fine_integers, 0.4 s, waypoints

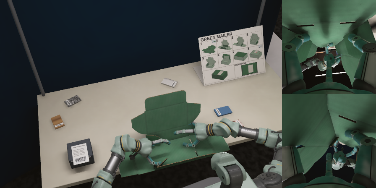R 563 -119 56, 53 69 -49, -81 58 -5, 95, tips 0 -56 147, 47 27 146, -49 28 146. L 520 24 48, 1 -77 -64, 92 26 -30, 111, tips 0 64 147, 55 -31 146, -55 -31 147. Base. Camera -369 395 1409, 67 -22 -70, -35 -93 -4
56266,-11858,5633,-9973,18758,5221,9509,0,-5620,14653,4710,2708,14571,-4858,2806,14649,51994,2401,4832,13570,20810,-9593,11083,0,6358,14678,5518,-3096,14612,-5515,-3125,14703,0,0,0

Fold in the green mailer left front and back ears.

56011,-11890,3805,-10001,18858,5137,12065,0,-5451,14738,8914,3796,13370,-4895,2816,14648,51561,12097,5980,13614,20760,-9584,11282,0,6443,14665,5621,-3163,14588,-5543,-3133,14701,14,14,-1
